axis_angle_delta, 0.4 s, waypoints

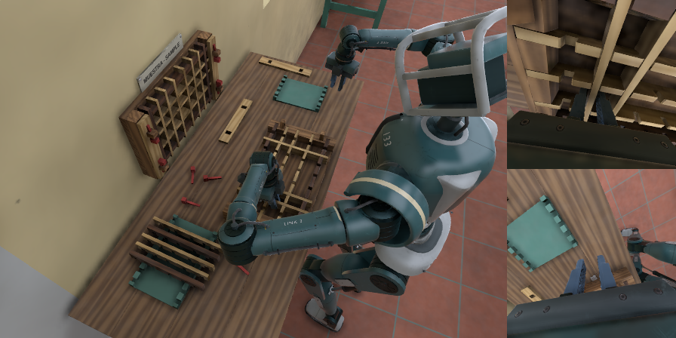R 420 -340 172, 0 0 -100, -100 1 0, 22. L 342 168 48, -25 -7 -97, 26 -97 0, 18. Base. Camera 59 678 1039, 35 -47 -81, -79 -61 1

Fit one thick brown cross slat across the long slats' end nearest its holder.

right position: 0.0 0.0 0.0
left position: 1.0 2.5 6.5; rotation: 0.00 -0.01 1.00 12.0; gripper: 2.4
base: 0.0 0.0 0.0
